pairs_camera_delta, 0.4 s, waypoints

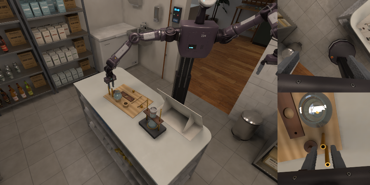R -272 -57 1531, 0 76 65, -77 41 -48, 31. L 838 -126 1003, 0 76 65, -99 -6 8, 110. Base. Camera 1087, 0 -76 -65

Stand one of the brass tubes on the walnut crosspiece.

R: position x=+3 y=+30 z=+24 rotation rx=+0.1 ry=+0.1 rz=+0.6 | L: position x=+0 y=+0 z=+0 | base forward=+0 left=+0 turn_left=+0.0
